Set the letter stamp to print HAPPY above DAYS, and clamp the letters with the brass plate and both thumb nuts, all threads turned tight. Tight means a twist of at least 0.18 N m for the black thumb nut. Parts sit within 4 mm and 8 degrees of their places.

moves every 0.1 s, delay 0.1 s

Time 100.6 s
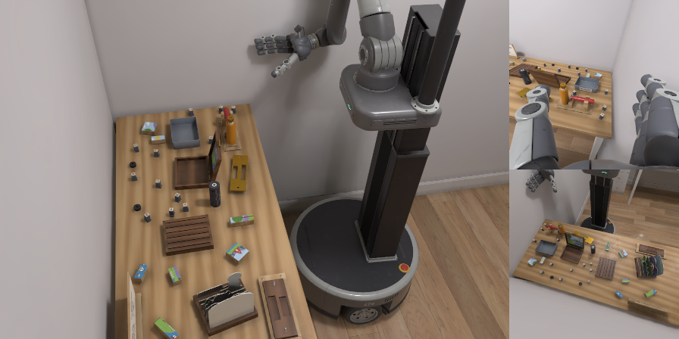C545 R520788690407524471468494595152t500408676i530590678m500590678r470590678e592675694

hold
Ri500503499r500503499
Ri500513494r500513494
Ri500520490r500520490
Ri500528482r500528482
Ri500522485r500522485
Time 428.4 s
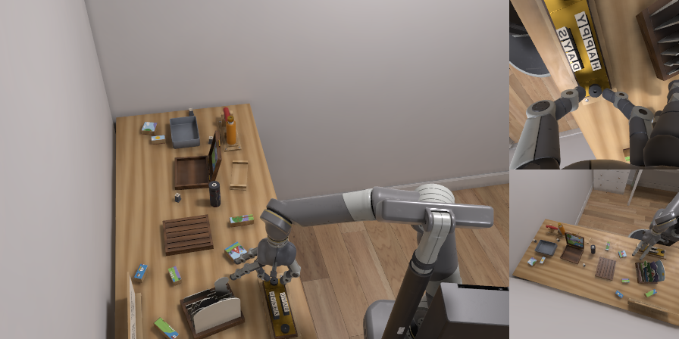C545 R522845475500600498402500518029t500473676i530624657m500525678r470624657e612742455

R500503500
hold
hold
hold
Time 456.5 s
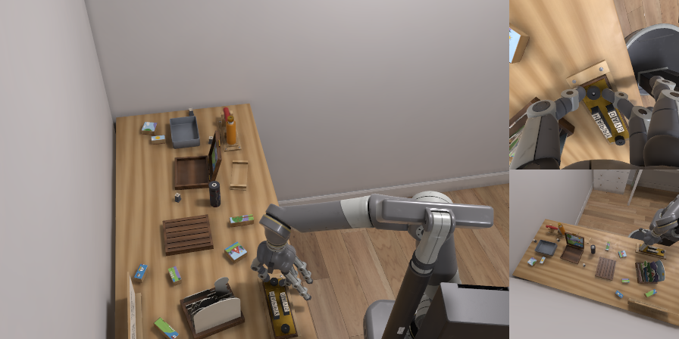C545 R522847476500600500596500473029t500472676i530606670m500524678r470614666e610742449

R500495500500457500500i500513490r500505496
R500497500500454500500r500506494
R500499500500453500500i500506496r500507494
R500500501500453500500r500505496
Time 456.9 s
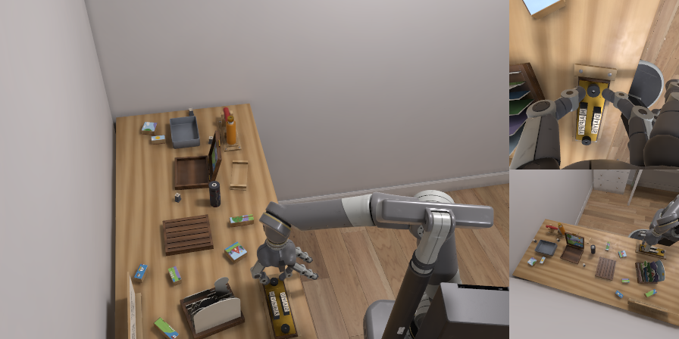C545 R521845476500600500594500534029t500472676i530622659m500524678r470619662e611742450

R500500500500453500500r500505496
R501500500500453500500e499500499
R500500500500453500500
R500500500500453500500i500502498
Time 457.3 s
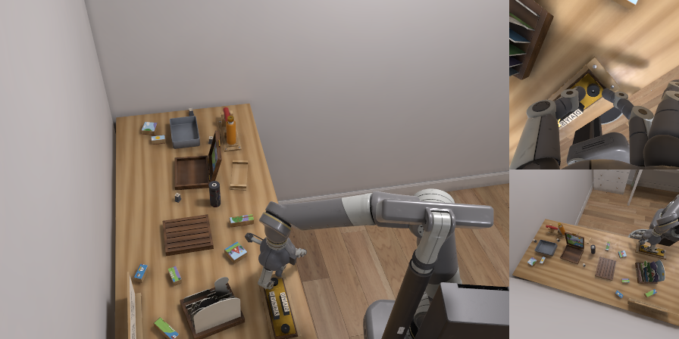C545 R522845476500600500548500588029t500472676i530623658m500525678r470624658e611742451

R500500501500453500500r500502498
R500499499500451500500
R500499500500451500500
R500500500500451500500i500503497
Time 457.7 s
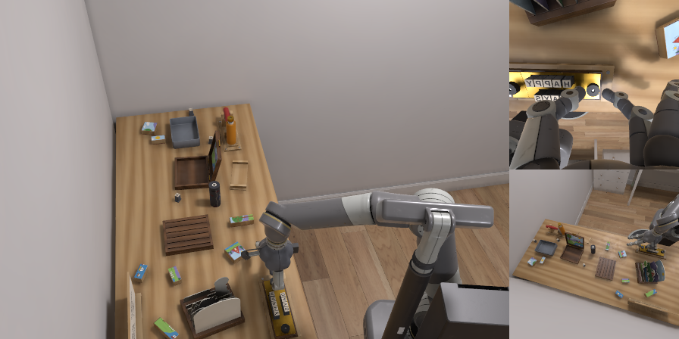C545 R521845476500600500475500597029t500472676i530623659m500525678r470623659e611742452

R500501500500450500500
R500503500500450500500
R500504500500455500500
R500505500500463500500
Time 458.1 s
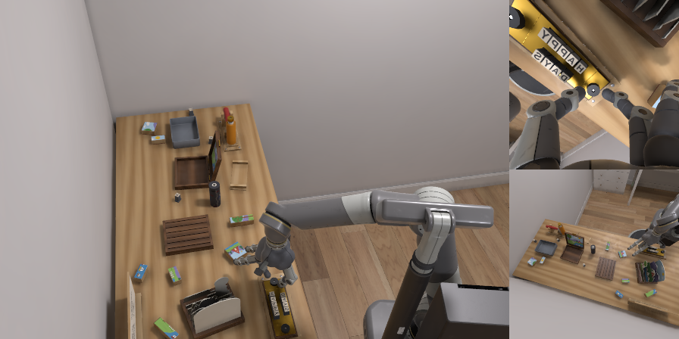C545 R521845476500600500415500552029t500472676i530623659m500525678r470623659e611742453

R500504499500475500500
R500502500500489500500
hold
hold
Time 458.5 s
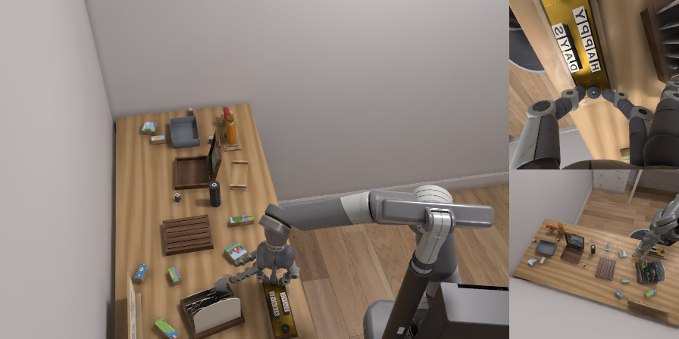C545 R521847476500600500401500515029t500472676i530622659m500525678r470623659e611742455

Rt500505499i500502498m500496500r500502498
R500500499500503500500t500506499m500495500
R500500499500515500500t500506500
R500500500500529500500t500502500m500495500
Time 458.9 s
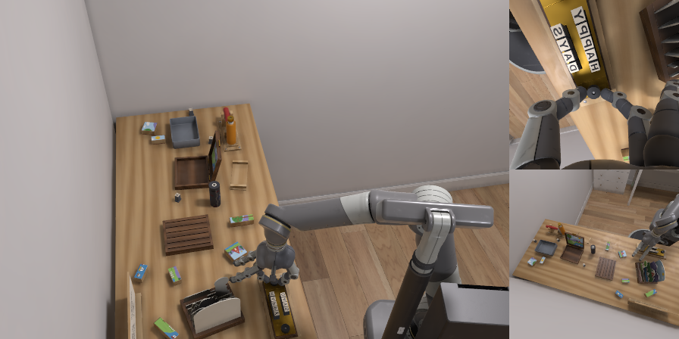C545 R521847475500600500402500521022t500476676i530622660m500521678r470622659e611742454

R500499500500540500500t500502499m500496498r500502498
R500500500500546500500t500510496i500500499m500485494r500499500
R500500500500549500500t500517493i500496503m500476489r500496503
R500499500500550500500t500519492i500493505m500473487r500493506
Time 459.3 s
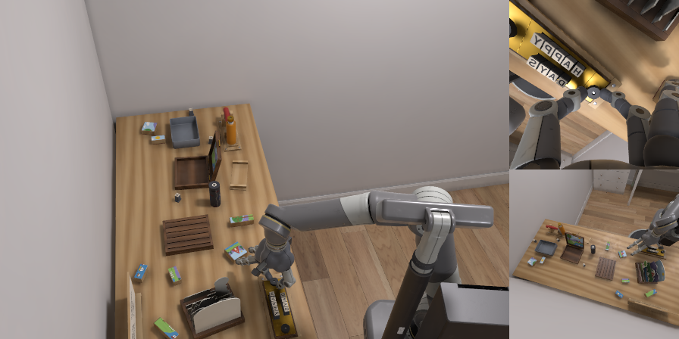C545 R521847476500600500433500574019t500477676i530620662m500519677r470619662e610742454

R500499500500549500500i500494505m500473488r500494505
R501499500500549500500i500496503r500495503
R501499500500550500500i500498501r500495503
R500499500500550500500i500498501
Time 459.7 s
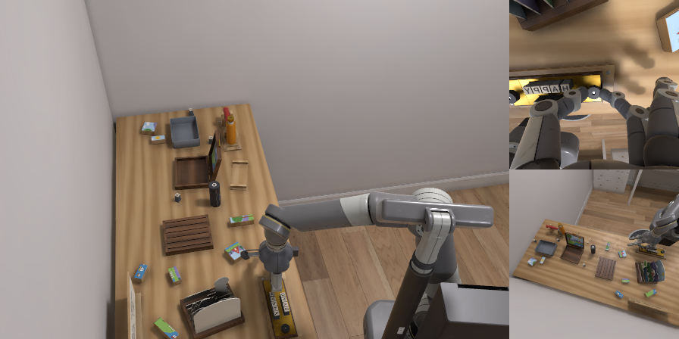C545 R521847476500600500503500600018t500478675i530610669m500519677r470609669e610742452

R500499500500549500500
R500499500500549500500i500495503r500504497
R501499500500549500500
R501500501500548500500
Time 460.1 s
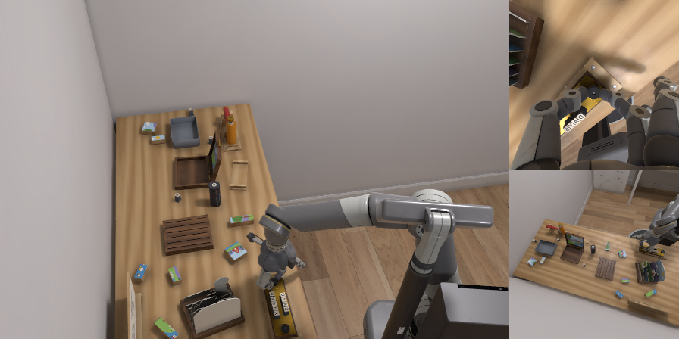C545 R521847475500600499572500570018t500478675i530607671m500519677r470603674e610742451

R500500500501547500500t500518493i500496502
R500500500501547500500
R500500500500546500500
R500500501500540500500i500497501r500506496
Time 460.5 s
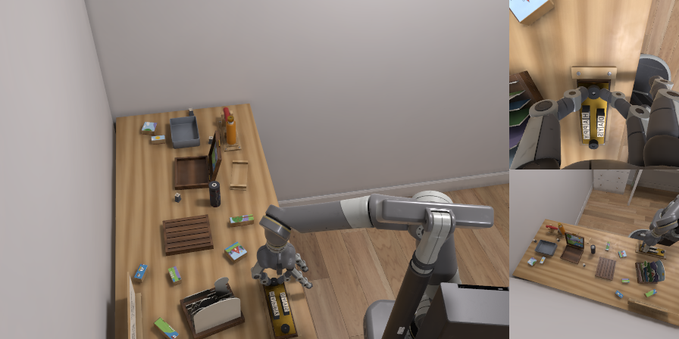C545 R521847475500600500600500504018t500478675i530602673m500519677r470602674e610742450

R500500500500531500500
R501500501500517500500i500496502
Ri500496502r500505497
hold
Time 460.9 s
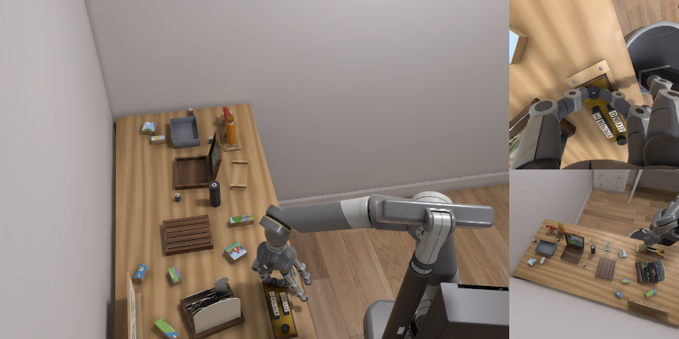C545 R521847475500600500594500467018t500478675i530598675m500519677r470603673e610742449

hold
Rt500516494i500498500m500476490
Rt500507497i500499500m500489496r500499500
Rt500499500i500501500m500500501r500498501
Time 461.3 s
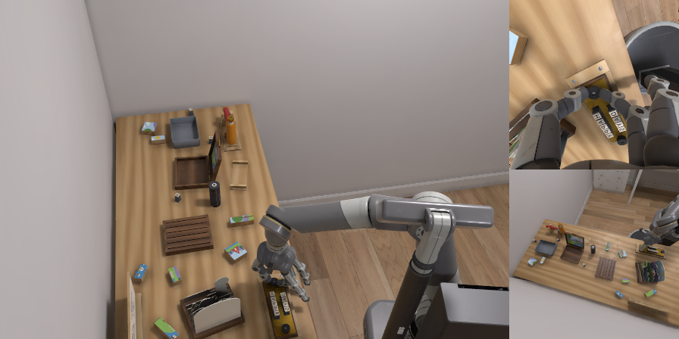C545 R522847475500600500594500467018t500478675i530595676m500519677r470607671e610742449

R500500500t500498500m500501500
Rt500497500i500501500m500502500r500498501
R500500500m500502499
Rt500498500
Rt500499500r500498501
Ri500504498m500501500r500501500
R500498500500490500500i500516491m500502500r500512492
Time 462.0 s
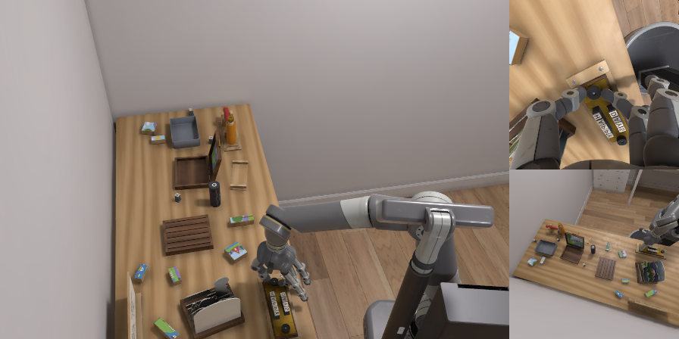C545 R521847475500600500594500467025t500474675i530596676m500522677r470603673e610742449

R500495500500475500500t500499501i500517490m500502501r500515490
R500494500500464500500i500516490r500513490
R500495501500457500500i500513490r500509493
R500497501500453500500i500511491m500501500r500505496
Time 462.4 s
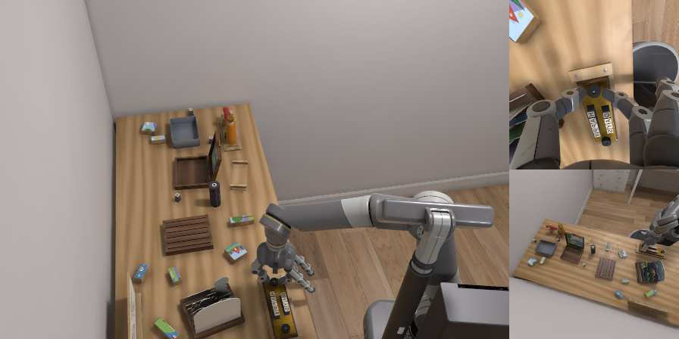C545 R521846475500600500600500500028t500473676i530612667m500525678r470614666e610742450

R501498501500453500500i500508493r500505496e500500499
R500499500500453500500r500505496
R500500499500451500500i500503498r500505496
R500501501500451500500r500505495
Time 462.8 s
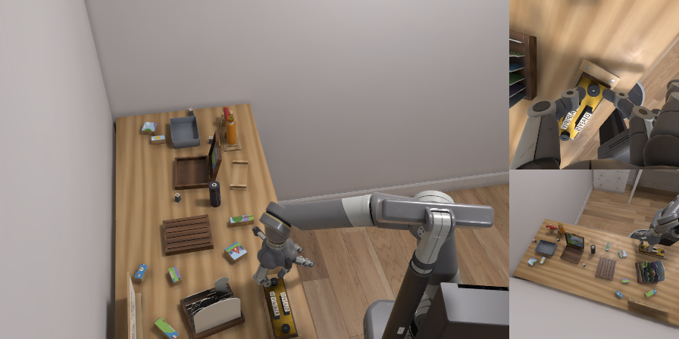C545 R521845475500600500575500566029t500473676i530623658m500525678r470619662e611742450

R500501500500451500500r500504496
R500500500500450500500r500504496
R500500500500450499500
R500500500500451499500
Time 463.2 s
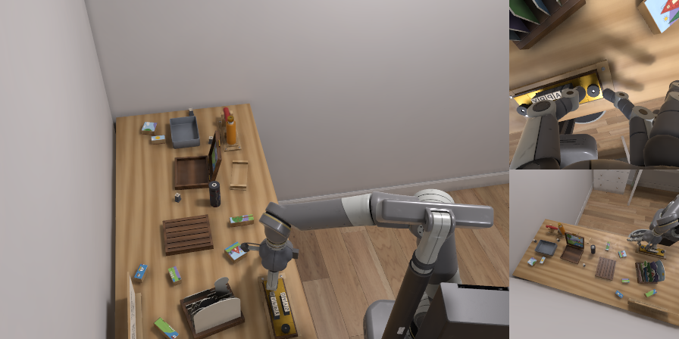C545 R521845476500600500508500600029t500473676i530625657m500525678r470620661e611742451

R500500500500451500500
R500500500500451500500
R500501499500451500500
R500503499499451500500
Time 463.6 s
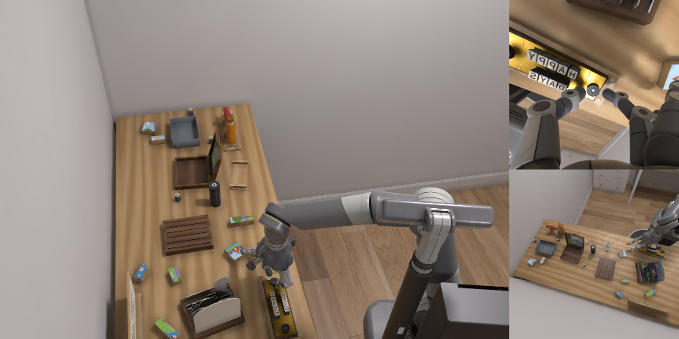C545 R521845476500600500437500577029t500473676i530625657m500525678r470621660e611742453

R500504500500457500500
R500505500500466500500
R500504500500479500500
hold
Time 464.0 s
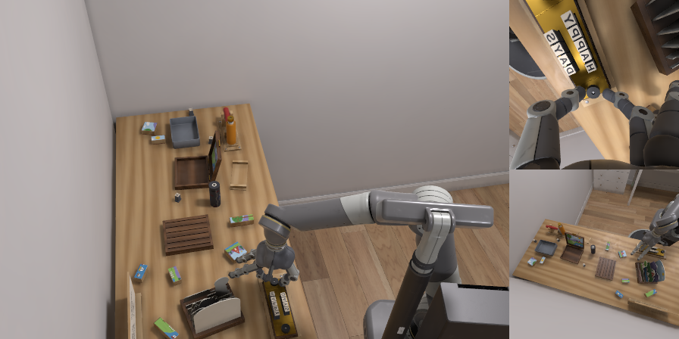C545 R521847475500600500403500523029t500473676i530625657m500525678r470621660e611742454

R500500500500499500500
Rt500499500
Rt500503500m500498500r500504496
Rt500506500m500495500
hold
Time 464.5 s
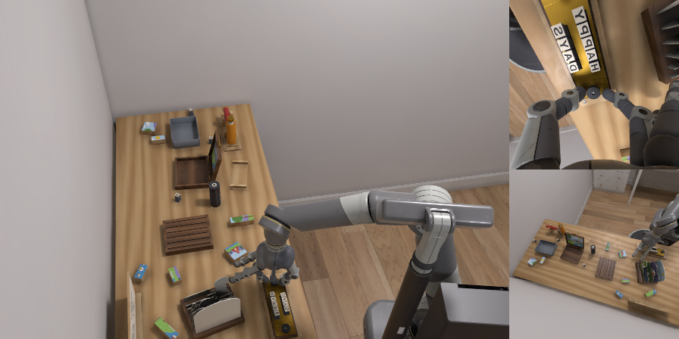C545 R521847475500600500401500516028t500474676i530625657m500525678r470621661e610742455

Rt500503500m500495500r500504496
Rt500500499m500495500
Rt500504499m500497499
R500501500t500512496i500497503m500486495r500502498
Rt500519493i500493506m500477490r500498501
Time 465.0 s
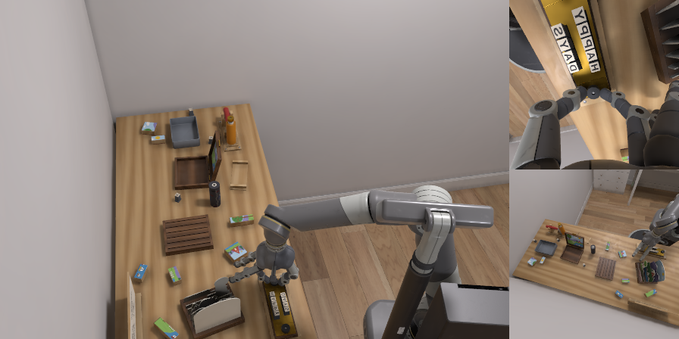C545 R521847475500600500401500516021t500476676i530625657m500520678r470620661e611742455

R500501500500501500500t500521491i500493506m500473487r500495504
R500500500500510500500t500521492i500492506m500472487r500494505
R500500500500522500500t500520492i500492506r500496503
R500500500500533500500i500492506r500497502
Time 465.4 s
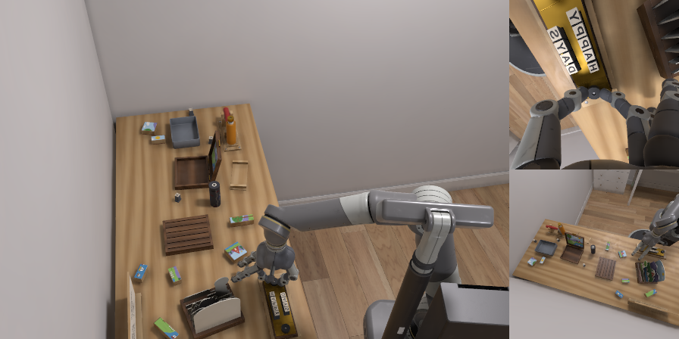C545 R521847475500600500404500527018t500478676i530616664m500519678r470612668e610742454

R500500500500540500500i500492505r500497502
R500500500500537501500i500492505
R500500500500530501500i500493504r500497502
R500500500500518500500i500492504
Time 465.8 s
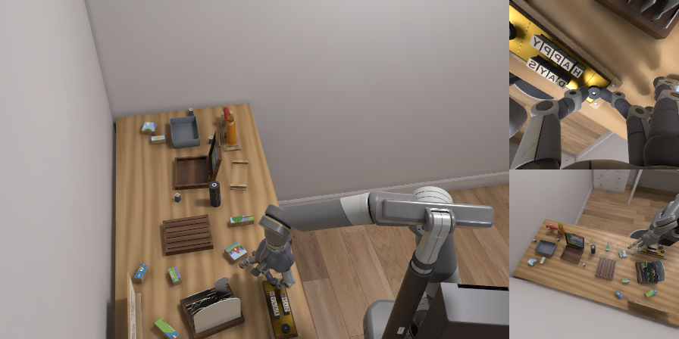C545 R521847475500600500432500573018t500478676i530607670m500519678r470609670e610742453

hold
R499500500500501500500i500494503
Ri500494503
R500500500500501500500
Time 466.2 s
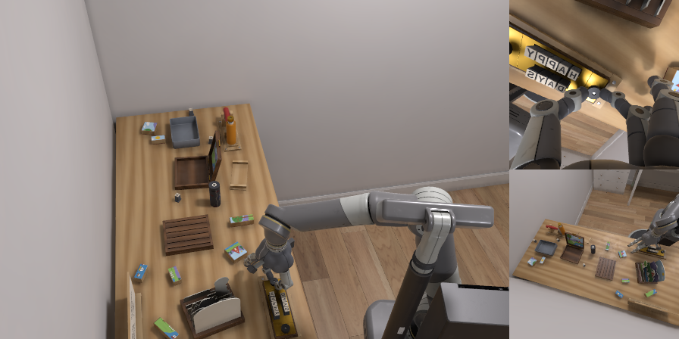C545 R521847475500600500440500580018t500478676i530599674m500519678r470607671e610742453

R500500500500510500500
R500500500500522500500
R500500500501527500500
R500500500501528500500
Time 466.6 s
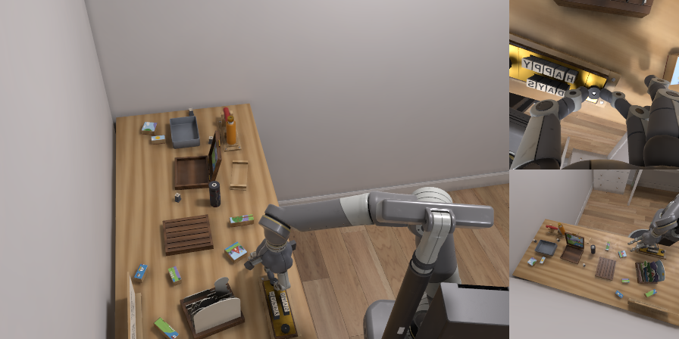C545 R521847475500600500458500591018t500478676i530595676m500519678r470607671e610742453

R500500501500519500500
hold
R500500500500502500500
hold
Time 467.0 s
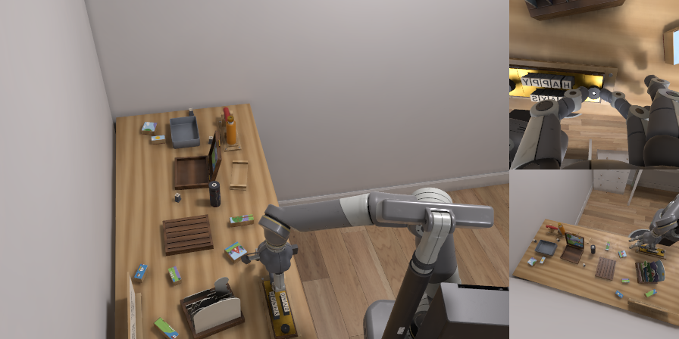C545 R521847475500600500479500598018t500478676i530595676m500519678r470607671e610742453

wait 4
R500501501
hold
hold
R500501501500513500500
R500501501500525500500
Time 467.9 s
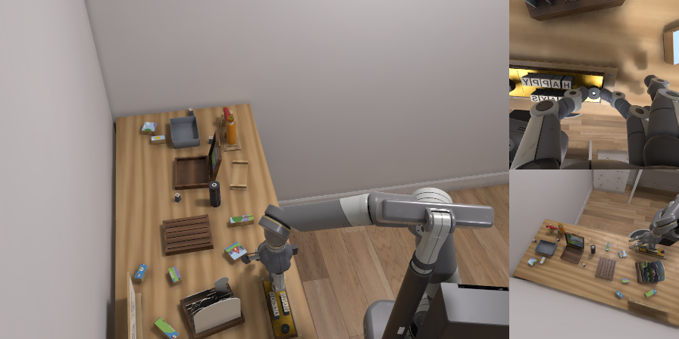C545 R521847475500600500481500598018t500478676i530595676m500519678r470607671e610742453

R500501501500529500500
R500501501501527500500
R500501501501518500500
R500501501
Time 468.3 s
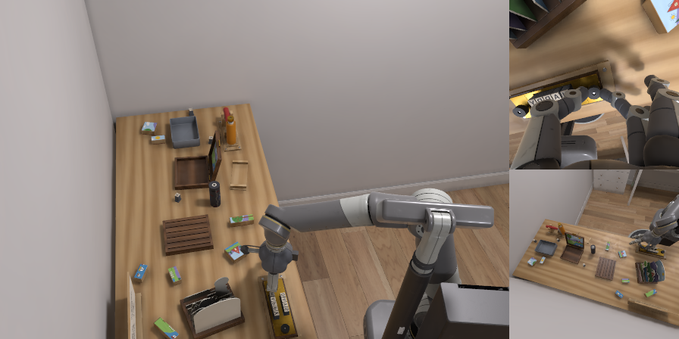C545 R521847475500600500519500598018t500478676i530595676m500519678r470607671e610742452

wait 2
Rt500510497m500485495
Rt500499500m500499500
Rt500498500m500501500
Rt500498500m500503500
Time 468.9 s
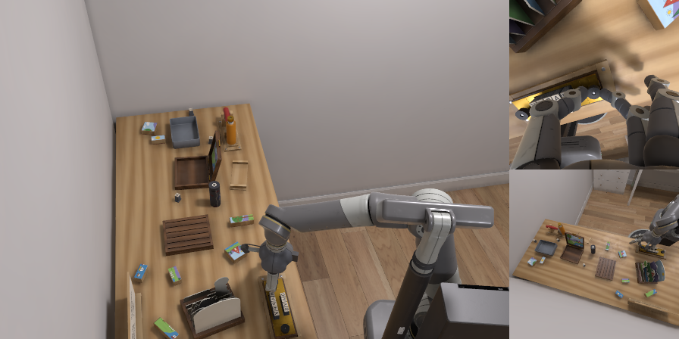C545 R521847475500600500522500598021t500477676i530595676m500520678r470607671e610742452

Rt500497500m500504500
Rt500492500i500508496m500508500r500505497
Rt500482500i500517491m500516500r500510493
Rt500471499i500517490m500522500r500513490
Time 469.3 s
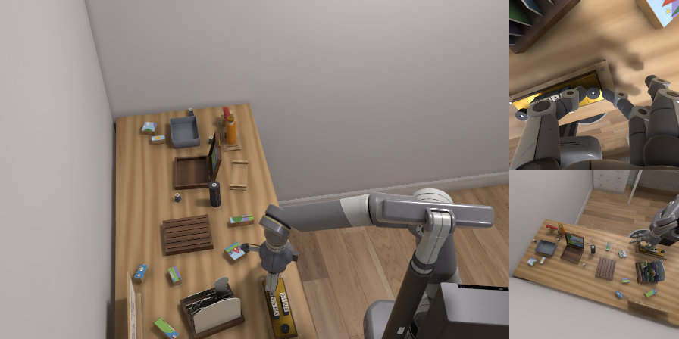C545 R521847476500600500523500597030t500472676i530599675m500526678r470609670e610742452

Rt500461498i500516489m500526500r500512490
Rt500453495i500512491m500528500r500509493
Rt500445492i500511491m500528500r500509492
Rt500436487i500508494m500528499r500505496
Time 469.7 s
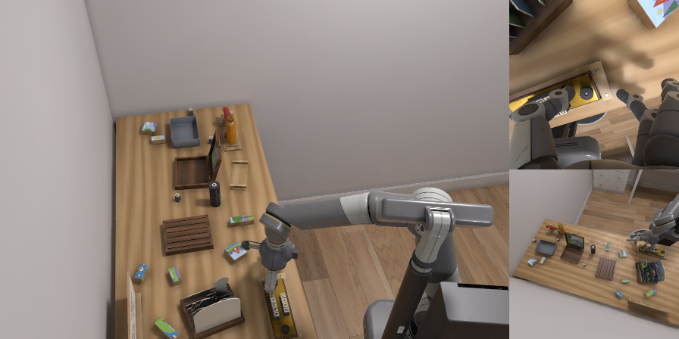C545 R522847479500600501524499597082t500451675i530618662m500556679r470620661e610742452

R499501486t500431482m500527499r500503497
Rt500438483m500521499
Rt500445484
R498504475498498499500t500449483
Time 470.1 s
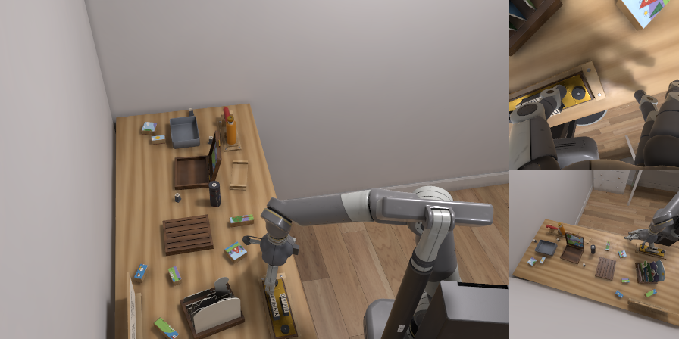C545 R522847482499600502525499597129t500436679i530625657m500588678r470624657e610742453

Rt500450483
hold
Rt500449483
hold
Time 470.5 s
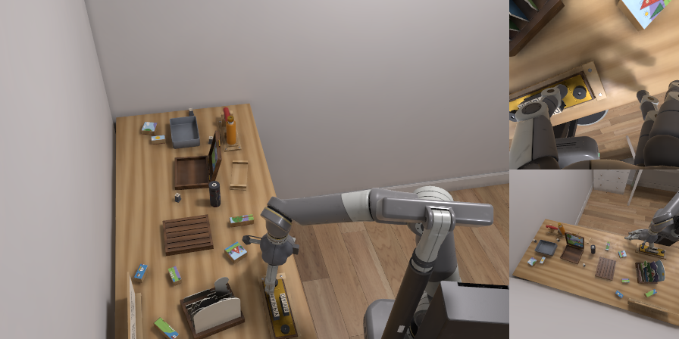C545 R522846482499600500525500597129t500438681i530624657m500590678r470624657e610742453

R498506476
Rt500447480
Rt500446479
R499506476t500445478
Rt500443478
Rt500443477
Rt500442476
Rt500442475
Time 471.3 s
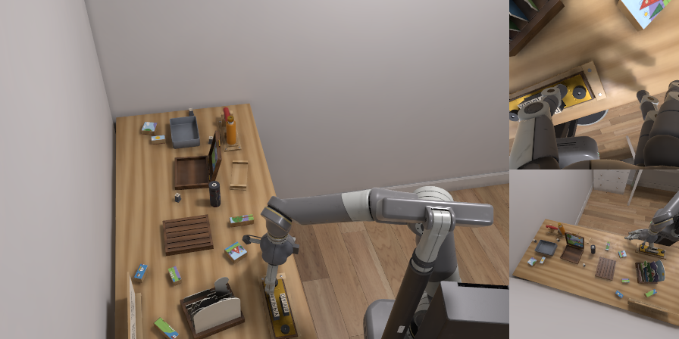C545 R522846482499600500525500597130t500437681i530624657m500590678r470624657e610742453

Rt500441475
hold
Rt500441474
hold
Rt500441473
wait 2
Rt500440472
Rt500440472
Rt500439472
hold
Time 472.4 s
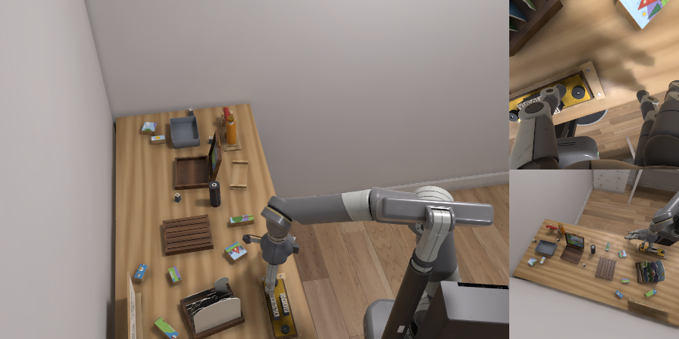C545 R522846482499600501525500597132t500435682i530624657m500590678r470624657e610742453

Rt500439471
Rt500439469
hold
hold
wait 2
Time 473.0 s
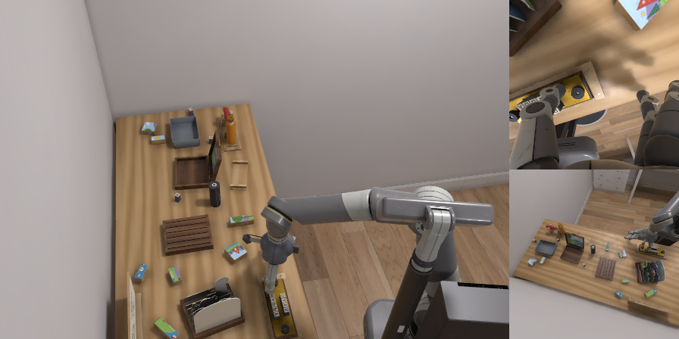C545 R522846483499600501525499597133t500434682i530624657m500590678r470624657e610742453

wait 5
R498501472
R498492472
R498485472499497501500
R500484472499497505500
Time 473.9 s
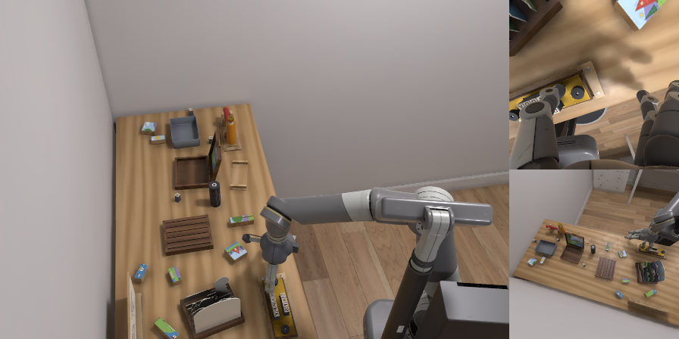C545 R522844482499600503525498597133t500434682i530624657m500590678r470624657e611742452

R503483473500498508500
R506478474501498511500t500441470
R509473474501497513500
R510472477503497513500
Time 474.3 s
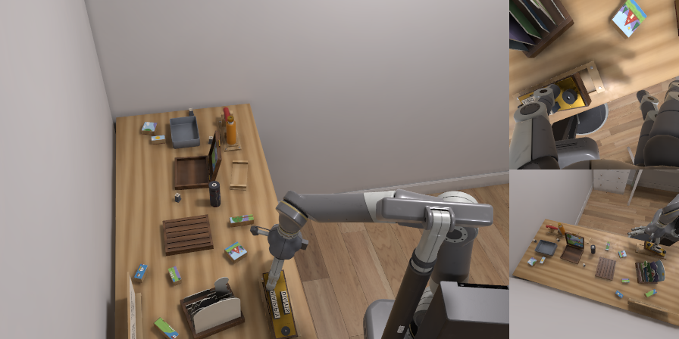C545 R523832480483598506526498597145t500422679i530624657m500590678r470624657e623739446

R509476480503497511500t500455474
R507483485504497509500t500468480
R505487495505498508500t500498499e526501489
R505489500504499506500t500522516
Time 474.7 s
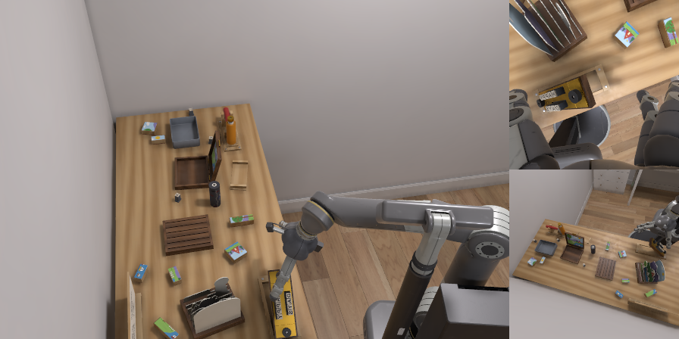C545 R526821473466593510524499597152t500376655i530624657m500590678r470624657e640738435

R502494500502499504500t500529520
R500498500t500523515
Rt500514508
hold
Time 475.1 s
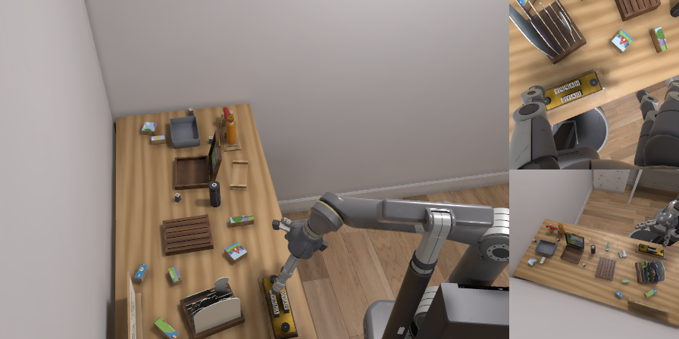C545 R527819474461591512524497597152t500402673i530624657m500590678r470624657e645738433

R500500499
hold
hold
hold
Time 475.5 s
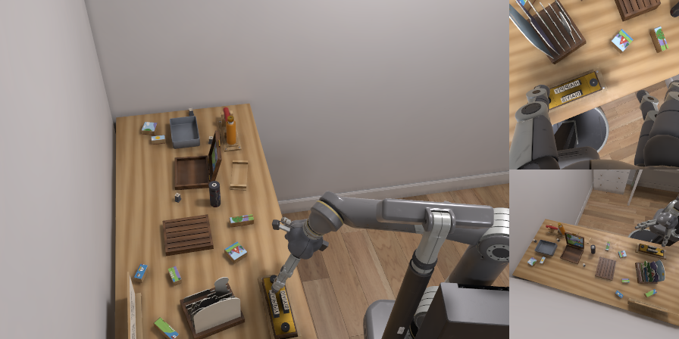C545 R527819474461591512524497597152t500407676i530624657m500590678r470624657e645738433

hold
hold
hold
hold
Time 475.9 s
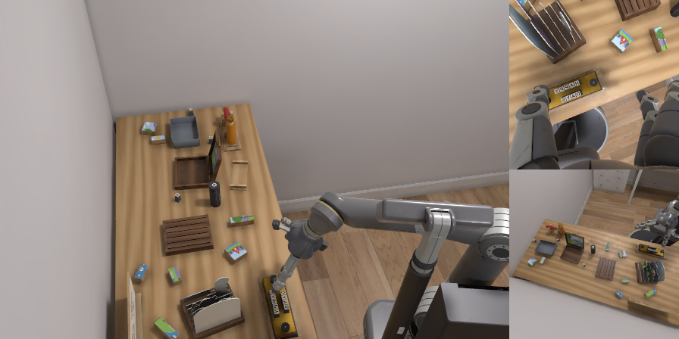C545 R527819474461591512524497597152t500407676i530624657m500590678r470624657e645738433

done
